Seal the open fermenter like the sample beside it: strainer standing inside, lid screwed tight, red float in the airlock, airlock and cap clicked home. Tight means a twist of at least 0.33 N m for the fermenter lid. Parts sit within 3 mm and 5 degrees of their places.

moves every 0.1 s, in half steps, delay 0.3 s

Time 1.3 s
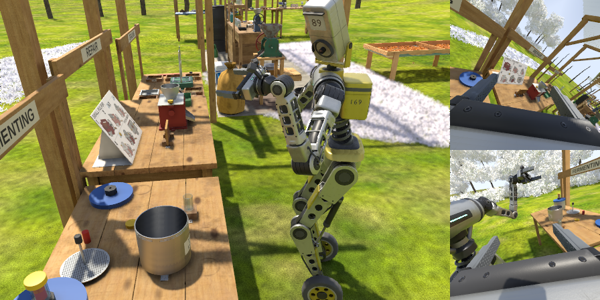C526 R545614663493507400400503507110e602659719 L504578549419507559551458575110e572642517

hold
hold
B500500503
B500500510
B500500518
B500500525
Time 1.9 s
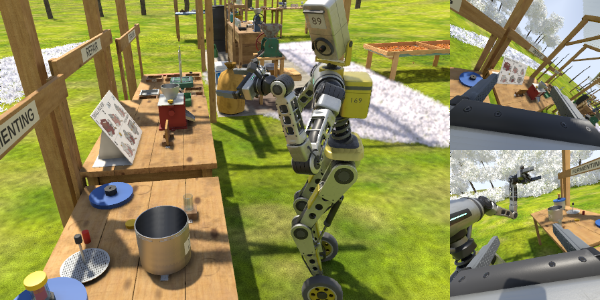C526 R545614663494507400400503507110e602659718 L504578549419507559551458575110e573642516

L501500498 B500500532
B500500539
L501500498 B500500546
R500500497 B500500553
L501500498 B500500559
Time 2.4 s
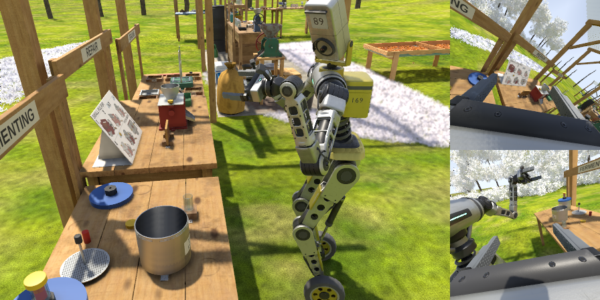C526 R542614655504507400400503496110e592659715 L512578537414507550543458580110e584642511

B500500564
B500500568
B500500572
B500500576
B500500579
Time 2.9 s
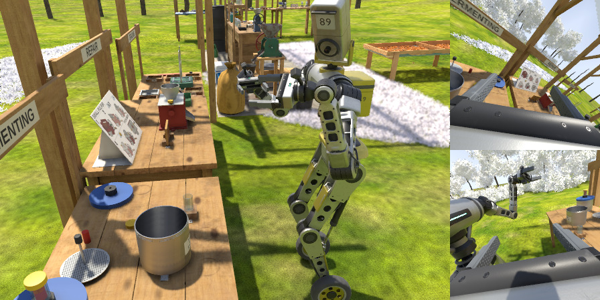C526 R537614636524507403403503476110e572659705 L532578515406507532526458587110e610642504

L501500498 B500500581
B500500583
B500500584
B500500585
B500500584
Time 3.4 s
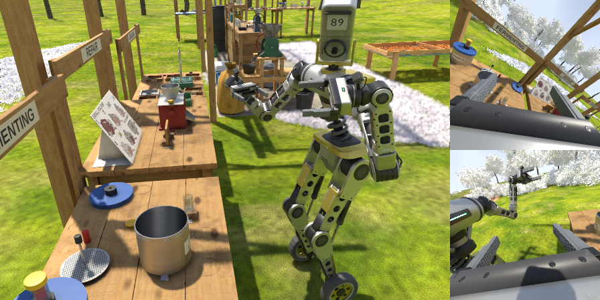C526 R536614609551507414414503449110e550659685 L567578492400507503500458591110e645642504

B500500582
R500500500 B500500580
B500500578
B500500575
B500500571
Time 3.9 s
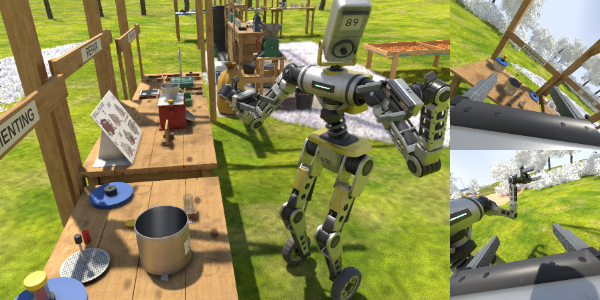C526 R545614582575507434434503425110e535659658 L610578479404507472472458586110e681642515

B500500567
L497500500 B500500562
B500500556
B500500550
R499500502 B500500543
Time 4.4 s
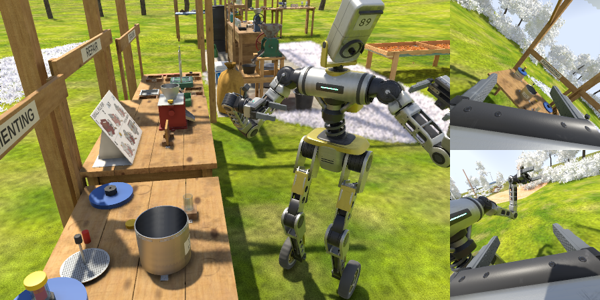C526 R559614561590507457456503410110e529659632 L649578480415507448450458575110e707642533

B500500536
B500500529
L498500499 B500500523
B500500515
R497500500 L498500499 B500500507
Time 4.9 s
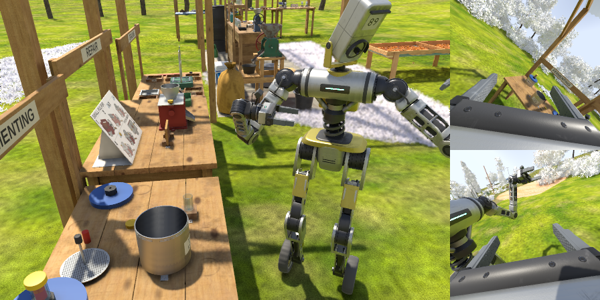C526 R570614550596507472472503404110e528659617 L672578485425507434438458566110e719642546

B503500500
B510500493
L498500499 B519500488
B529500482
B537499477
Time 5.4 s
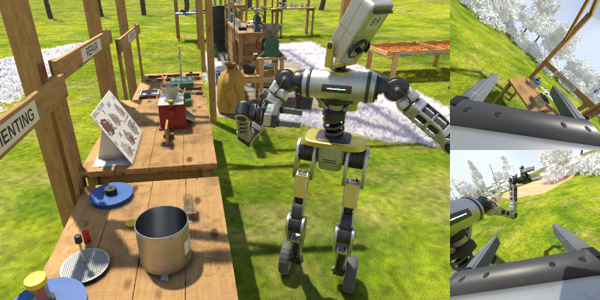C526 R572614548597507475475503403110e528659614 L677578486427507432436458564110e720642546

L498500496 B545499472
L497500498 B552498468
B558498465
L497502498 B562498462
B566498459
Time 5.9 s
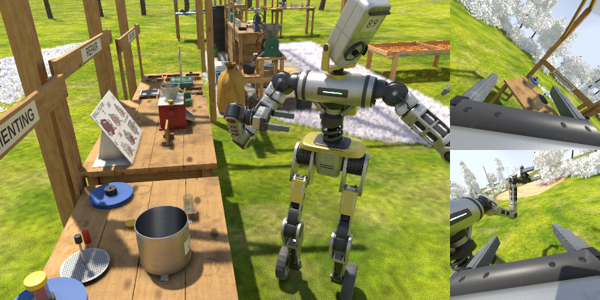C526 R555614534594507466466503406110e518659604 L654578462421507439442458570110e704642519

B568497457
B570497456
R499500502 B570497456
B569497457
B566497459
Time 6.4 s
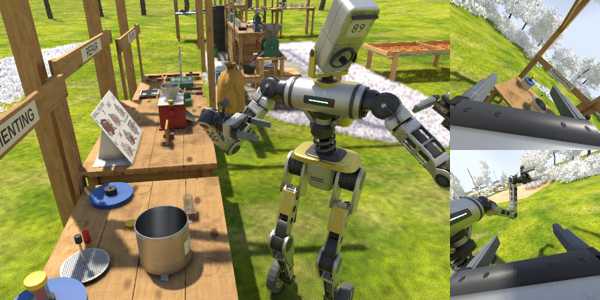C526 R529614516588507454453503412110e500659589 L616578432414507450452458577110e670642477

B563498461
B558498464
B552498467
B546499471
B538499476
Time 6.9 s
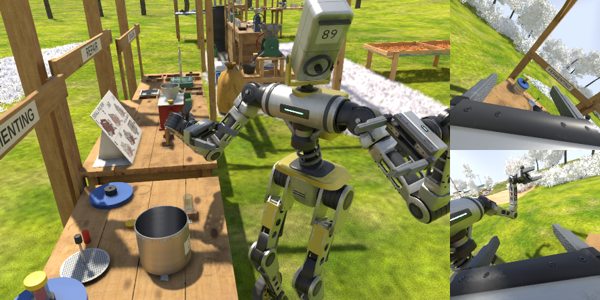C526 R497614501580507440440503420110e480659578 L570578404407507464465458584110e632642441

B530500482
L506498502 B521500487
B512500492
R503500500
hold
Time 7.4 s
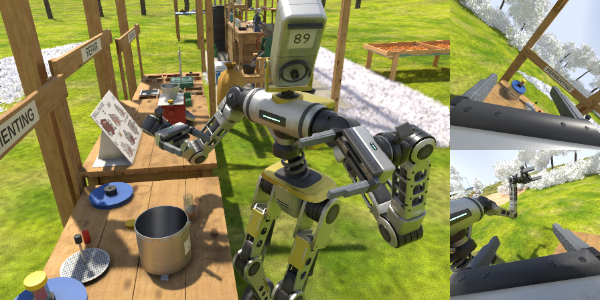C526 R477614494574507433433503426110e469659573 L541578391404507473473458586110e608642424

hold
hold
hold
hold
hold
